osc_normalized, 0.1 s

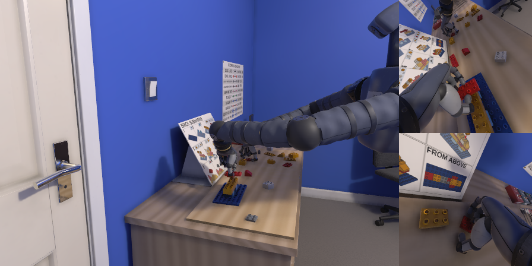R 551 -426 8, 1 0 -100, 74 -68 1, 34, tips 15 13 109, 15 80 110, 6 44 74, -10 40 66, -21 39 60. L 592 18 75, -9 1 -100, 7 100 0, 16, tips 17 -23 108, 17 -65 109, 6 -45 62, -10 -43 56, -22 -42 50. Base. Camera 496 1068 440, 21 -96 -18, -98 -21 -1

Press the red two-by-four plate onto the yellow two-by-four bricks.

[0.000, 0.000, 0.000, 0.000, 0.000, 0.000, 0.29, 0.000, 0.000, 0.000, 0.000, 0.000, 0.000, 0.000, 0.000, 0.000, 0.000, 0.000, 0.000, 0.000, 0.000, 0.000, -0.002, -0.001, -0.010, -0.004, -0.004, -0.006, 0.97, 0.000, 0.000, 0.000, 0.000, 0.000, 0.000, 0.000, 0.000, 0.000, 0.000, 0.000, 0.000, 0.000, 0.000, 0.000, 0.000, 0.000, 0.000]
